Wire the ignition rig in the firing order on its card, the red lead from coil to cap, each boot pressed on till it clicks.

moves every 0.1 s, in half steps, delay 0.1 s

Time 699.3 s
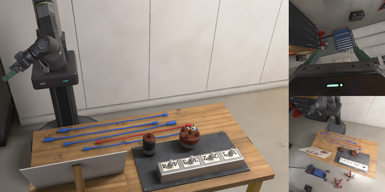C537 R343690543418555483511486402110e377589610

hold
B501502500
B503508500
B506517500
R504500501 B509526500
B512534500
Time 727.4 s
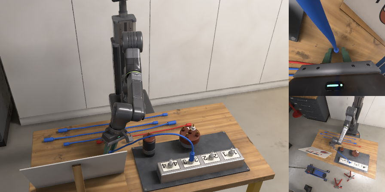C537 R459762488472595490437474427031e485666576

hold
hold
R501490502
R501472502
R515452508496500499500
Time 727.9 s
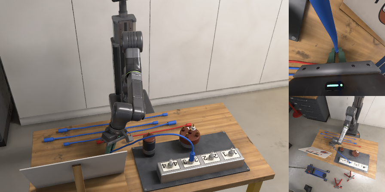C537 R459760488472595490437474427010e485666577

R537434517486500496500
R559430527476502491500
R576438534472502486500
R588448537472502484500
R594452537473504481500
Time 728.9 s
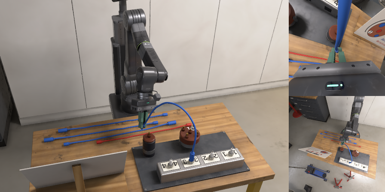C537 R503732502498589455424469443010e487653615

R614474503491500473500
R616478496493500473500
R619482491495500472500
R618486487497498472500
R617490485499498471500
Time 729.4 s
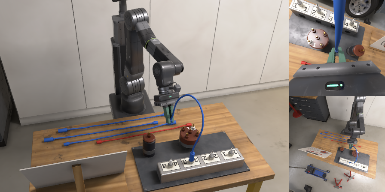C537 R531727502516585449418483445010e489654615

R611498481500498475500
R605506479500498479500
R581516478501500483500
R546520481501500489500
R521518487
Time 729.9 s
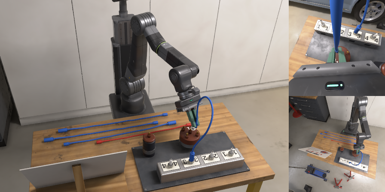C537 R557729497532580450417499445010e498656607

hold
hold
hold
hold
hold
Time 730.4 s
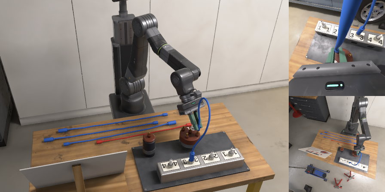C537 R559730495533580450417500444014e500657604

hold
hold
R496502499499500498500
R496506499501500496500
R496512499
R498518501
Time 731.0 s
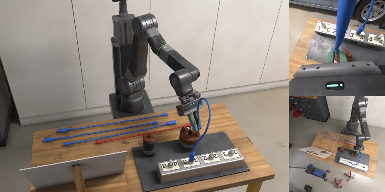C537 R558732495535579450417501444015e499657604

R501524502
R499528503
R498532501
R498532501
R498530501
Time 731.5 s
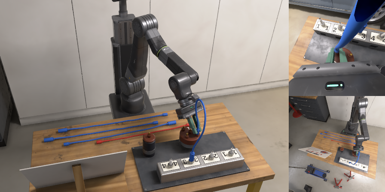C537 R558736495536578449417501444015e500657603

R498524501
R498514501
R498504501
R498502501
hold
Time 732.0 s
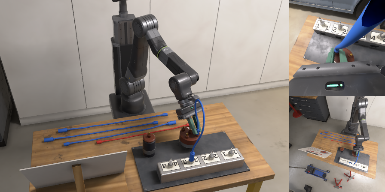C537 R558736495535579450417501444015e500657603

hold
R498502501502500499511
hold
hold
hold
hold
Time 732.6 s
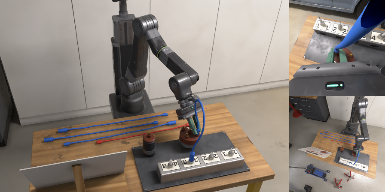C537 R558736495536579450417502444018e500657603

hold
R496492506
R490480514
R482466529503504497500
R472454543510510492500
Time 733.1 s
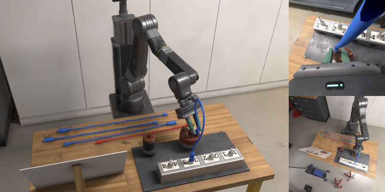C537 R557734497535579451417502444026e498656606

R467460553520518485500
R469478554532528475500
R472496551539534471500
R475508546543536471500
R476512542544538473500
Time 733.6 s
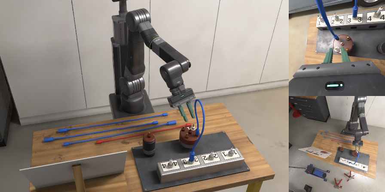C537 R550728509540583460410527465026e491654614

R477516539546538472500
R477520539546538474503
R476522537547538476500
R476522535548536478508
R476522535550536479500
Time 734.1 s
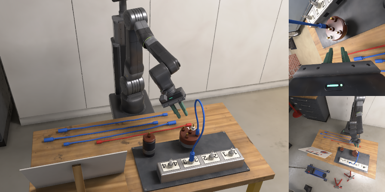C537 R544732520551584480417554515026e488653616

R478524535551536481511
R477524533551536483500
R477524533552534485505
R475524533553534487500
R475522533554532486503
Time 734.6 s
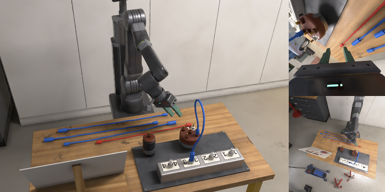C537 R538739529561579499440547565043e487654613

R475520533555530488500
R475526533554528491500
R479532532553526493500
R488536527542520495500
R497536518524510496500
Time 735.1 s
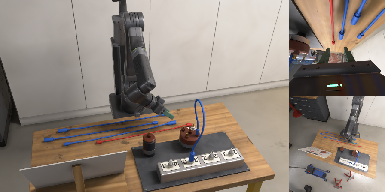C537 R531746537571568518466511593046e486655606

R503526510510504499500
hold
R501502502
hold
hold
hold
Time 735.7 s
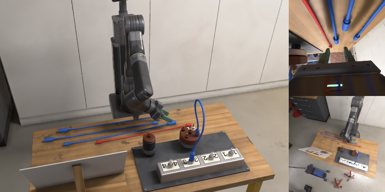C537 R531751540573564522471500596046e486656601

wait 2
R505510503500500500483
R509524503
R514538504500498500500
R515544506
R513536506
R508522504
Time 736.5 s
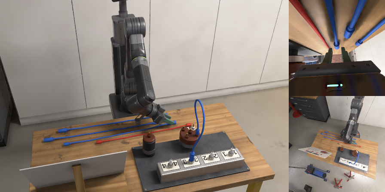C537 R534759540573564523470500595029e488658596

R503510501
hold
R499500503
R499500503500500500471
hold
hold
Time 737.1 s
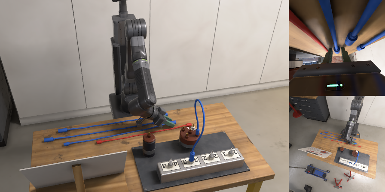C537 R535762541573564523470500595028e488658594

hold
R501500502
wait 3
R501482502
R499462496496498501500
R495448478482494504500
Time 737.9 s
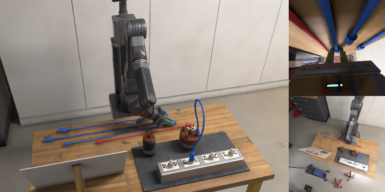C537 R535761541573564523470500595018e488658595

R492446456467490509500
R489456440456486512500
R486470431448482515500
R487478427446478515500
R486478425447476517500
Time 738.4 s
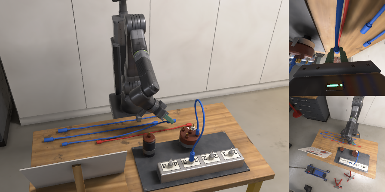C537 R533749528565575508459526587018e487656603

R486476425450476521500
R484476425451476522500
R486476425453476524500
R488474424454474526500
R490472423456472527500
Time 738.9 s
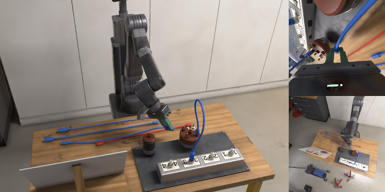C537 R529743508551585485434550557018e489656602

R492470425457472529500
R494472424459472530500
R496470423460472532500
R496468423461472534500
R496468423462472533500
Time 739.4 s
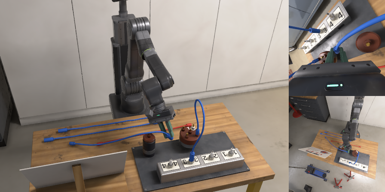C537 R527735487534586463411543517018e492658597

R497466425465472535500
R497468425466474536500
R499476427467476536500
R500488430472478530500
R502504447483486520500
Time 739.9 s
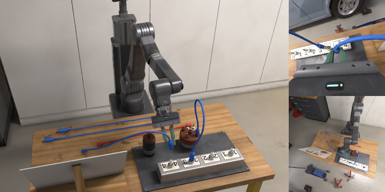C537 R526727464518579441402508481018e498663586

R502512468491494511500
R502510487
hold
hold
hold
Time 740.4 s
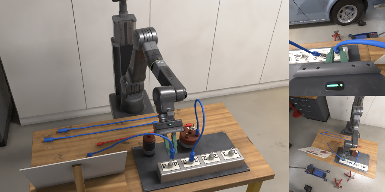C537 R527729458515577438403500476018e500664583

hold
hold
hold
hold
hold
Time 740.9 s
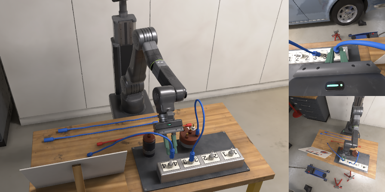C537 R527729458515577438403500476018e500664583

hold
hold
hold
hold
R497500503498498501500
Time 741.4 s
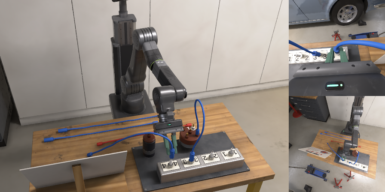C537 R527729458515577438403500476018e500664583

R495506504499498503500
R495514504
R499522503
R498526501
R498528501
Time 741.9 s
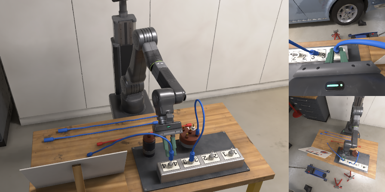C537 R526733458515577437403499476018e500664582

R499530503
R499534503
R499536503
R499532503
R499532503
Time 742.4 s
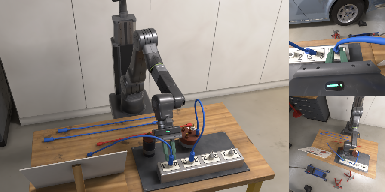C537 R526739458515575436403499475018e500665581

R499522503
R499512503
R499504503
R497502503
hold
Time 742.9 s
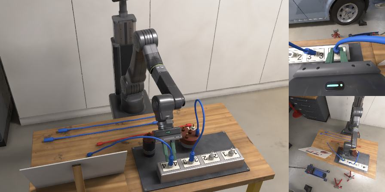C537 R526740458515576437403499476018e500666581

hold
hold
R499498503500500500500
hold
hold
hold
R499498503500500500511
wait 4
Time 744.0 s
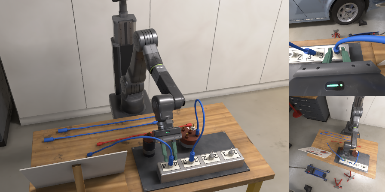C537 R526740458515576437403499475029e500665581

hold
R497494505
R495484516
R487470530501502502500
R467458542502504508500
R443460546504504513500
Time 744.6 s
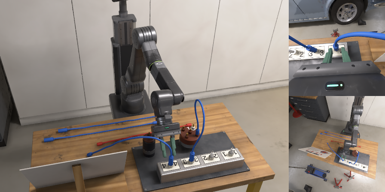C537 R524735462514577437403498476029e499664584

R414474539506508523500
R393494533507510529500
R386506531509510533500
R387510533509510533508
R390512536509512533500
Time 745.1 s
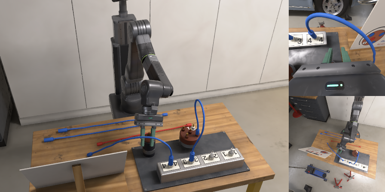C537 R499732472490581442405476482029e493659593

R392514542509512535517
R396518549511510534500
R397520552513510534509
R400522556513508534500
R405524556513508534500
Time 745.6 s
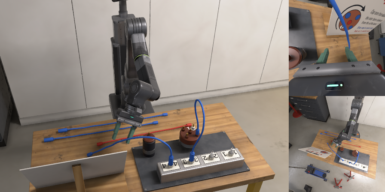C537 R471737484461579452415450487055e489658596

R407524558513508534500
R419524547511506528500
R440522528508504518500
R464516512503504510500
R487508504501502504500
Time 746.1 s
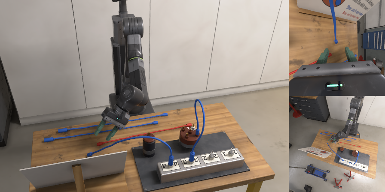C537 R451743495441572462428433485055e485657597

hold
hold
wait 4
R491506497504498499476
R480514492510494497500
R475520489520484491500
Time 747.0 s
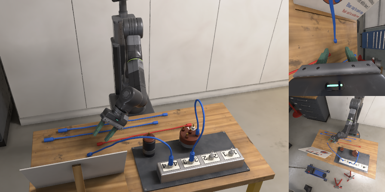C537 R449744495441572463428432484055e485658596

R475522489529478486500
R471526488535474484500
R470528487539472483500
R471526488542472480500
R474524492539474479500
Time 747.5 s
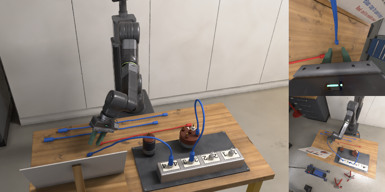C537 R441751491457587474427450453031e481661587

R483530487530478484500
R493536484520486489500
R499534485511494494500
R503522489
R503510495
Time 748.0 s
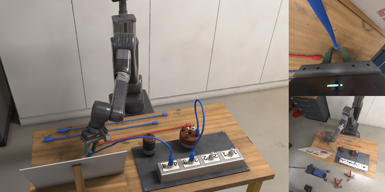C537 R438760487472596491431474432031e477667574

hold
hold
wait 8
R503498501500500500469
hold
R501498502
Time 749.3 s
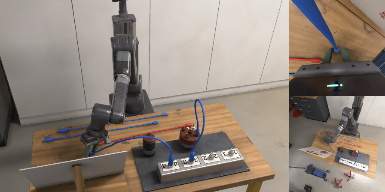C537 R438761486472596491431474432031e477668573

hold
hold
hold
R501488502
R503470503
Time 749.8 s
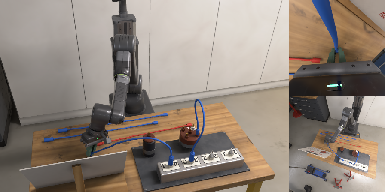C537 R438761486472596491431474432010e477668573

R519450506493500498500
R547434514484500495500
R574432520476502491500
R594442524473502488500
R603452525472504486500
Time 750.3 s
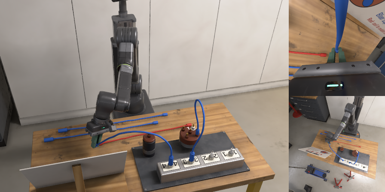C537 R449747489476595479429468437010e481660589

R605456527472504484500
R606456529475502483500
R610456527479502480500
R611458525482502478500
R615462524484502478500
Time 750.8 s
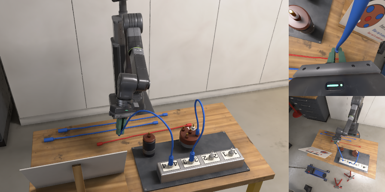C537 R478735496490590458422466447010e485654610

R618466519488502477500
R620468514492502475500
R620474507494502475500
R623478502496500474500
R625484495498500473500
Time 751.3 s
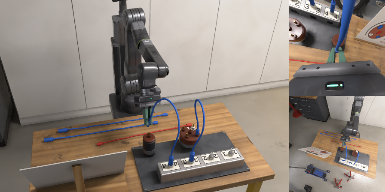C537 R510727500507586450415479452010e487653616

R625490489498500473500
R621496484500500475500
R613506478501498479500
R587518476501498483500
R552524479
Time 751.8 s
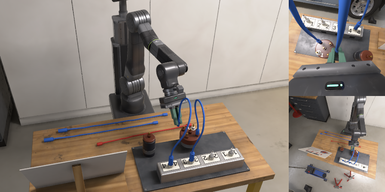C537 R539726496524583449412496452010e493655610

R522518484501500496500
R508508493
hold
hold
hold
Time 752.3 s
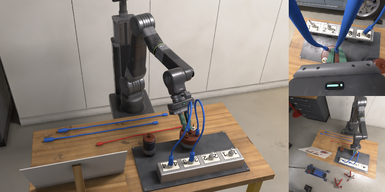C537 R547729493528582450412500452013e497656605

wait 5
R498500501
hold
hold
hold
R497504499
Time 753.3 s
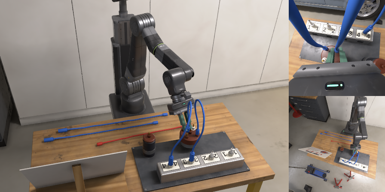C537 R547730493528582450412500452015e497656605

R497508497
R497516497
R498520501498500501500
R499526503
R496530501
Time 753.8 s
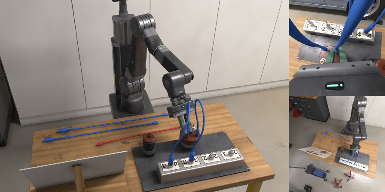C537 R547733492528581448412500452015e497656604

R496532501
R496534501
R496528501
hold
R498516501
